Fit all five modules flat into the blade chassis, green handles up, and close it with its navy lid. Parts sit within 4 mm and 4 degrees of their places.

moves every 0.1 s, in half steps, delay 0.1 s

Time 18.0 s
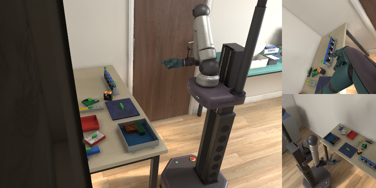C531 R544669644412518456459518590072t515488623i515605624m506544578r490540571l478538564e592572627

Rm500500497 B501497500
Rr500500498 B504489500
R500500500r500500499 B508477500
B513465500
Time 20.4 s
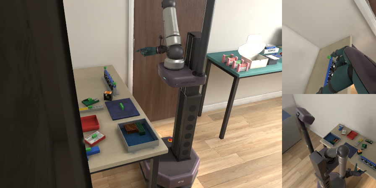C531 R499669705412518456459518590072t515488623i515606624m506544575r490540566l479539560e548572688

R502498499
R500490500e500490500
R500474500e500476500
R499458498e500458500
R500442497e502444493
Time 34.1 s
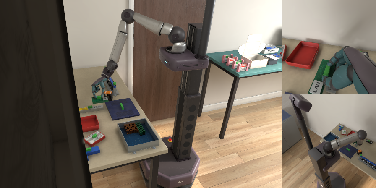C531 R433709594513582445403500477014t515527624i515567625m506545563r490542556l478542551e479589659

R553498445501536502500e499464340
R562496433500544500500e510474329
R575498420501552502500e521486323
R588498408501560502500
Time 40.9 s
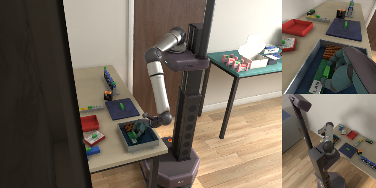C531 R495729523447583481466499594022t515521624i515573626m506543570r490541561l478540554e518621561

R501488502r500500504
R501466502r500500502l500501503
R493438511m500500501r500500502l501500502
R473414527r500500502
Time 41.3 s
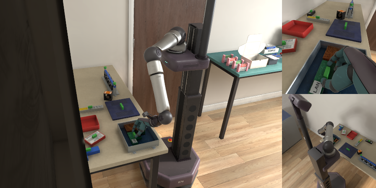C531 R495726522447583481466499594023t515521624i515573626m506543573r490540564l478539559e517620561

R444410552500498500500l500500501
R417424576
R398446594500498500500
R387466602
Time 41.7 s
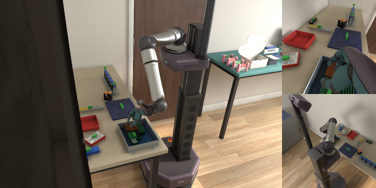C531 R483711533448583480465500594023t515521624i515573626m506543574r490541566l478539560e505602570

R382480606500498500500
R381490607
R381494607500498500500
R381496607500498503500
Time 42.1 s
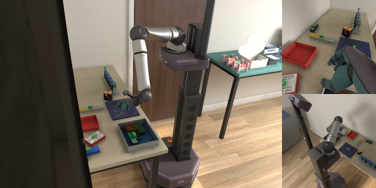C531 R465709548448583480464500593023t515521624i515573626m506543574r490541566l478539560e497596579

R382498606
R382498606498496501500
R382498606
R382498609500496500500
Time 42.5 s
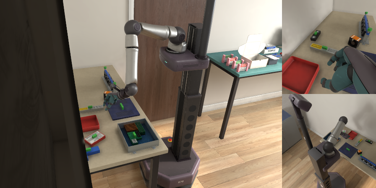C531 R442709568448582478462500592023t515521624i515573626m506543574r490541566l478539560e487591595

R382496609
R381496607
R381498607498498501500
R381498607498496501500
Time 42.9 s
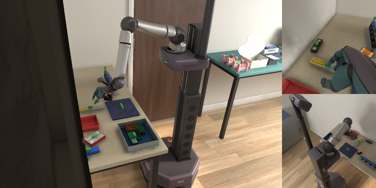C531 R424709583448582478461500592023t515521624i515573626m506543574r490541566l478539560e482590605

R384500608
R384502608
R384510605500498500500
R390522600
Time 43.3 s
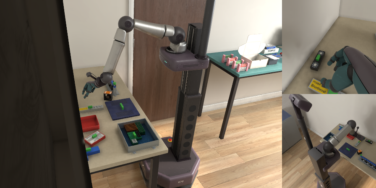C531 R401710603448582476459500591023t515521624i515573626m506543574r490541566l478539560e477593619

R406536585501498502500
R436548561
R465546536
R487530516
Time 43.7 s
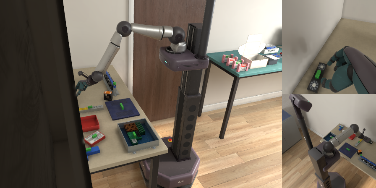C531 R389716614448582476458500591023t515521624i515573626m506543574r490541566l478539560e474601625

R497512505498500501500
hold
hold
hold
hold
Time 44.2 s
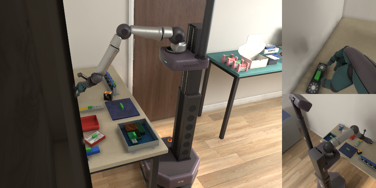C531 R387719615448582476458500591023t515521624i515573626m506543574r490541566l478539560e474606625

hold
hold
R503498500
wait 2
R492514493
R481530489
R476544486
R473544486
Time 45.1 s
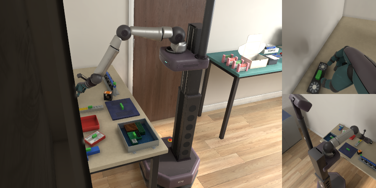C531 R386721614448582476458500591023t515521624i515573626m506543574r490541566l478539560e474609625

R477538487
R483530491
R488520494
R493514498
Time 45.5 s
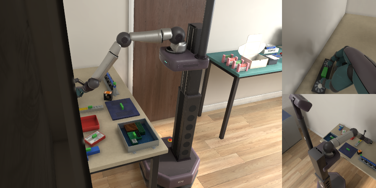C531 R381728611448582476458500591023t515521624i515573626m506543574r490541566l478539560e474621623

hold
hold
hold
R501498502
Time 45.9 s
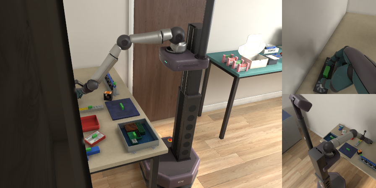C531 R380730611448582476458500591023t515521624i515573626m506543574r490541566l478539560e474623623

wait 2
Rt500511500i500488500
Rt500504499i500495499l500500499
Rt500503500i500496500
Rt500501500i500496499
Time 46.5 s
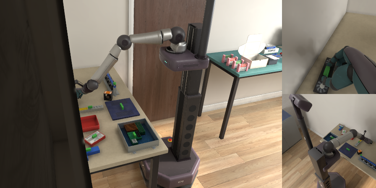C531 R380730611448582476458500591015t515526624i515567625m506543574r490541566l478539559e474623623

Rt501507499i501491498m500500499r500500499
Rt501512498i502487497m500500497r500500497l501500497
R501484502t501513497i502487497m500500497
R501462502m500500497r500500497
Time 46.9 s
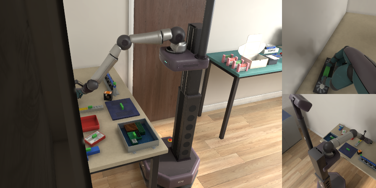C531 R380730611448582476458500591013t515527624i516565625m507543572r490541564l479539557e474623623

R515432496t501513496m500500497r500500497l501501498
R540410483500502500500m500500497l501501498
R572406466i501487496m500500497r500500497l500501498
R606422447
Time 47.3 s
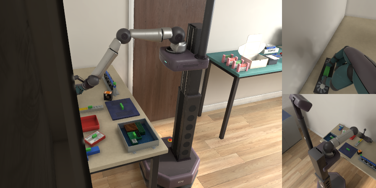C531 R384719609448582476459500591012t515527624i515565626m507543568r490540561l479540555e474613623

R630446435t501512497i502487496m500500497r500500497l500500498
R642466428500502500500
R647480427m500500497r499501498l500501498
R648490426
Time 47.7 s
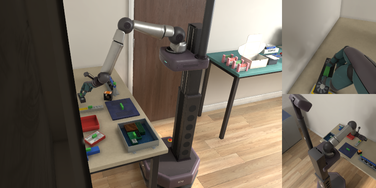C531 R404710599447582477459500591012t515527624i515565625m507543565r491540558l479540552e477594618

R651494426500502500500
R651498426m500502499r500501499l500501499
R651500426
R648500426502502499500
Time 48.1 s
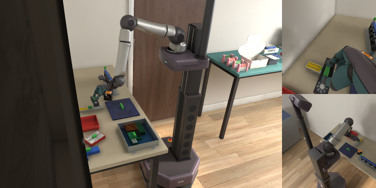C531 R430709586447582477460500592013t515527624i515565625m507545563r490542557l478542551e481588608

R647498427
R648498429500502500500
R648500429499502498500r500501499
R648500429
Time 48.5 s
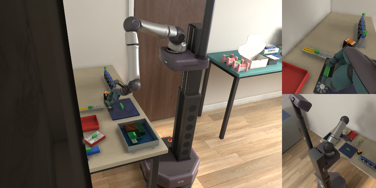C531 R454709574447582478461500592013t515527624i515565625m507545563r490542556l478542551e487588596

R648498429500504500500
R648500429
R648500429
R646500430500502500500
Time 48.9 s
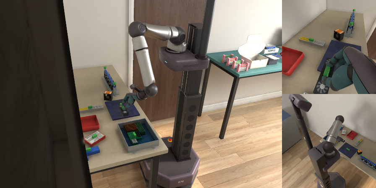C531 R479709562447582479463500593013t515527624i515565625m507545563r490543556l478542551e495591584

R645508431
R637518435e565550431
R616532444e560558440
R584542461e548560454
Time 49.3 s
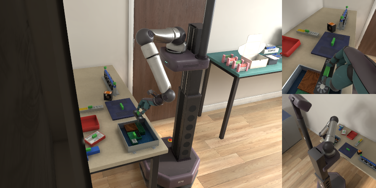C531 R503711550446582480464500593013t515527624i515565625m507545563r490543556l478542551e505598571

R549540479e529552472
R522526493e513530487
Re508510494
R501502502499500498500
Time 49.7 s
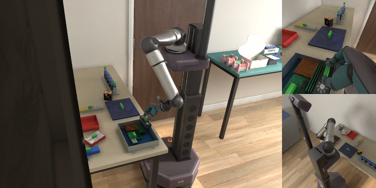C531 R512717546446582480464499593013t515527624i515565625m507545563r490543556l478542551e512606565

hold
hold
R502498503
R502500503
R502504503500498500500
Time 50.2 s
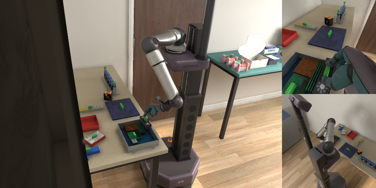C531 R512717546447582479464500593013t515527624i515565625m507545563r490543556l478542551e512606565

R502508503
R502510503
R501512502
R501512502
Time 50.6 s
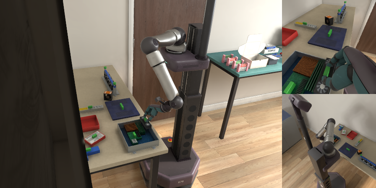C531 R512719546447582479463500593013t515527624i515565625m507545563r490543556l478542551e512607564

R502512503
R504510505
R503510508
R502512506
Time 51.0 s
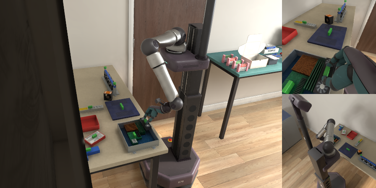C531 R512721546447582479463500593013t515527624i515565625m507545563r490543556l478542551e513609564

R502512506
R502512503
R502510503
R502512503
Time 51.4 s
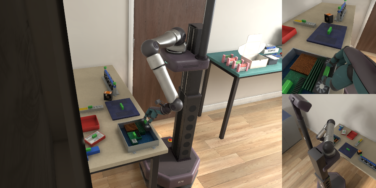C531 R512723546447582479463500593013t515527624i515565625m507545563r490543556l478542551e513611564

R502512503
R502512503
R501512502
R501510502
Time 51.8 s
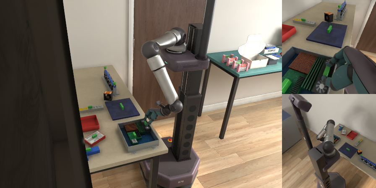C531 R512725546447582479463500593013t515527624i515565625m507545563r490543556l478542551e513613563

R501510502
R502510503
R501512504
R501512504
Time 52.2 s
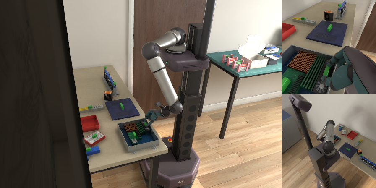C531 R512728546447582479463500593013t515527624i515565625m507545563r490543556l478542551e514615563

hold
hold
R501500502
hold
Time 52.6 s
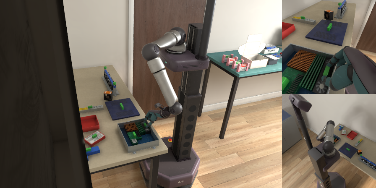C531 R512729546447582479463500593013t515527624i515564625m507545563r490543556l478542551e514616563

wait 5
R501498504
hold
hold
hold
Rt500509498i501491498
Rt500503499i500497499
Rt500499500i500501500
Rt500497500i500503500
Rt500495500i500505500
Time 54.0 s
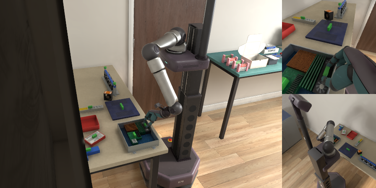C531 R512729547447582479463500593015t515525624i515565625m507545563r490543556l478542551e514616563

Rt500494500i500508500m500499505r500500503l500498504
Rt500496500i500506500m500498507r500499503l500499503
Ri500503500m500498507r500498507l501498506
R501494502m499500506r500499503l500500503
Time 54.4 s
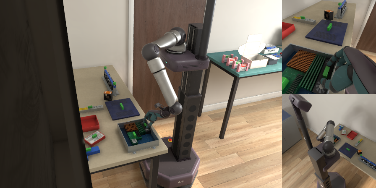C531 R512729547447582479463500593024t515520624i515573625m507544567r490542558l478541553e514616563

R501474502m499500504r500500502l500500503
R498450504503498500500t500501500m500500503r500500502l500500502
R474422513512488496500
R444406526523476490500r500500502
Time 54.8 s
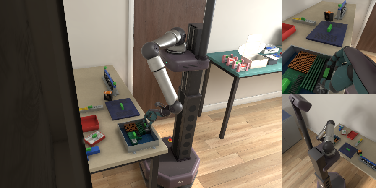C531 R512726547447582479463500593024t515519624i515574625m506543573r490541562l478540557e513613563

R405412542533462484500r500500502l501500501
R376432553542454479500
R359458561549448479500l500499501
R353474563553444476500r500499501l500499501
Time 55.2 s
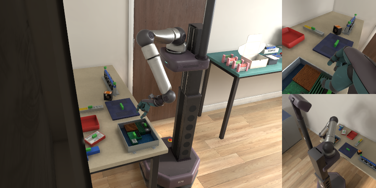C531 R499712552458589484446489583023t515520624i515574625m506543574r490541565l479540559e504597572

R355484561553442476500
R356490560554440475500
R358494559554440475500
R359498558554438475500
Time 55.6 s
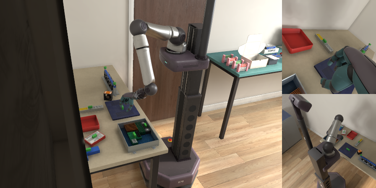C531 R475709562473596502420477555023t515520624i515574625m506543574r490540566l479539560e496588584

R359498558554438475500
R359500558554440475500
R356502560553440476500
R355506561551442477500
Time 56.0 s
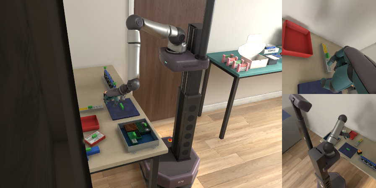C531 R451709572483595525404479516023t515520624i515574625m506543574r490540566l479539560e490584594

R360518562548446480500
R374532557542452482500
R404546543534462485500
R438550528523472490500
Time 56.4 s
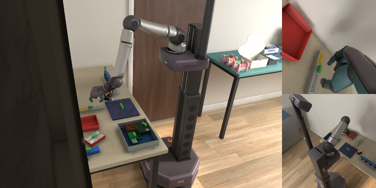C531 R424712584483586548403494477023t515520624i515574625m506543574r490540566l479539560e484591601

R470538514513484494500
R491520507
hold
hold
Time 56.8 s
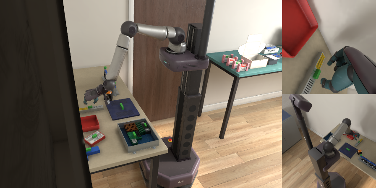C531 R418718587482582554405500468023t515520624i515574625m506543574r490540566l479539560e483596600

hold
R499516511
R495532522
R492544532500502500500
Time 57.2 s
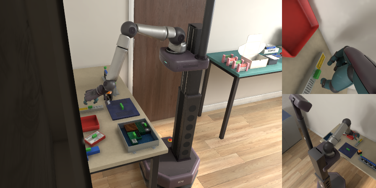C531 R418719587481582554405500468023t515520624i515574625m506543574r490540566l479539560e483596600

R489544531
R494538528
R495530522
R498520517
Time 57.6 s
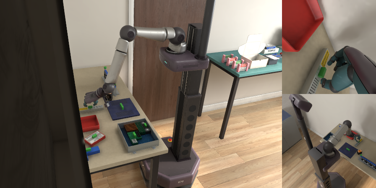C531 R417726592482582554405500469023t515520624i515574625m506543574r490540566l479539560e481603602

R499514511
R499508508
hold
hold
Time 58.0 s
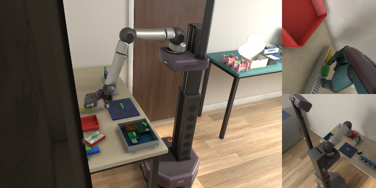C531 R416729593482582554405500469023t515520624i515574625m506543574r490540566l479539560e480605602

hold
Rt500505500i500494500
Rt500511500i500488500
Rt500505500i500494500
Rt500503500i501496499m500500499r500500499l500500499
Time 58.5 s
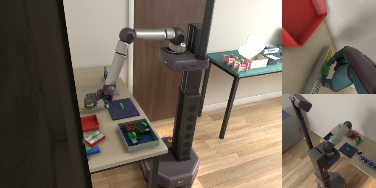C531 R416730594482582554405500469016t515525624i515569626m506543574r490540566l479539560e480606602

Rt500507498i501493497m500500497r500500497l501500497
Rt501511497i502489497
R501494502i501490497m500500497r500500497l501501497
R501472502t501512497i501488497m500500497r500500497l501500497
